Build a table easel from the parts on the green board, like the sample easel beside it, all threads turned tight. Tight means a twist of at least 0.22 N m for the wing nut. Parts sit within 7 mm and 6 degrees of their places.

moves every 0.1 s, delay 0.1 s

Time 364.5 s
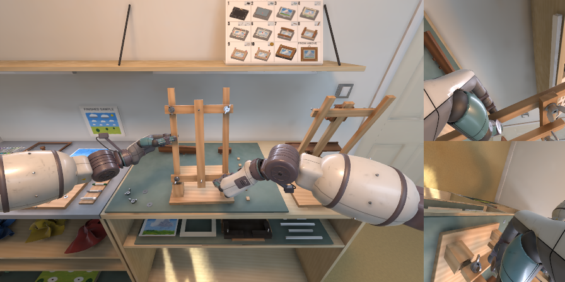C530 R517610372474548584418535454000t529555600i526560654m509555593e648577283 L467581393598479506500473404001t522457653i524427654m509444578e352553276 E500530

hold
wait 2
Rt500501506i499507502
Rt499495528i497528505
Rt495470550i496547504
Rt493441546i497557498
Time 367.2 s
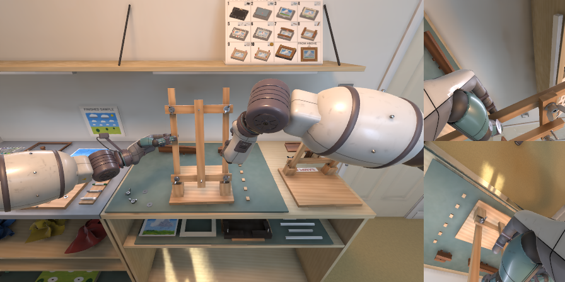C530 R520570374483530594472590466027t522522654i523584655m509554593e636547301 L467581394598479506500473404001t522457653i524427654m509444578e352553277 E500530

R497470510505499482500t500511500i500496500
R497471511504499481500t500512500i500498500
R497471512503500481500t500503499i500495499e473466515
R496475513503500482500t501513496i502485496m500500497e474469513
R496481515503500484500t500502500i500501500m499500500e476475511
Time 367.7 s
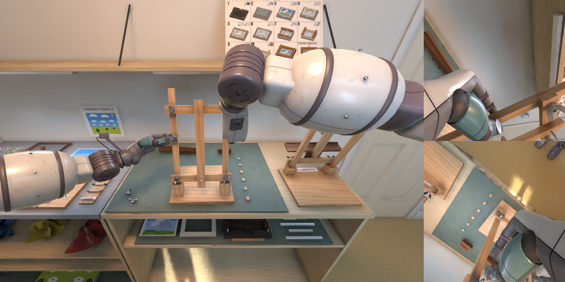C530 R519552380491527596508596474007t522537653i524574654m509554593e621528311 L467581394598479506500473404001t522457653i524427654m509444578e352553277 E500530

R497489516502500487500t500503500i500499500m500500501
R499495515501500491500t501510498i501493498m500500498
R499499511501500495500t499499501i499504501m500500501
Rt499498501m500500501
Rt499494502
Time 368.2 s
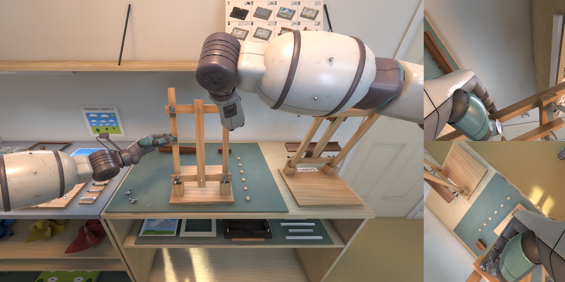C530 R518548387495526597525594476000t522546651i525566653m508555591e615523313 L467581394598479506500473404001t522457653i524427654m509444578e352553276 E500530

R500500500500500500500
hold
R500502503500500499500
R500503507500500498500
R500504511
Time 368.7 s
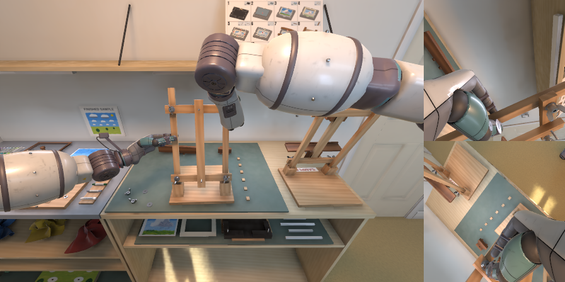C530 R518548387495525597526594477004t521541653i524576655m508555593e615523314 L467581394598479506500473404001t522456653i524427654m509444578e352553276 E500530

R499504515
R499504513
hold
R500501501500499500500
hold
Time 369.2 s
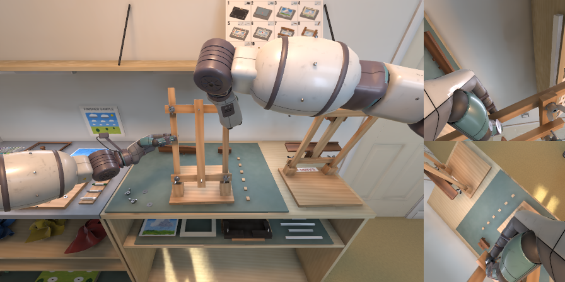C530 R517550393496525597527593477004t521540653i524576655m508555593e613524315 L467581394598479506500473404001t522457653i524427654m509444578e352553276 E500530

hold
R500500500499503512500
R500500501499507525500
R501500501499508530500
R502499500499508531500e523522489
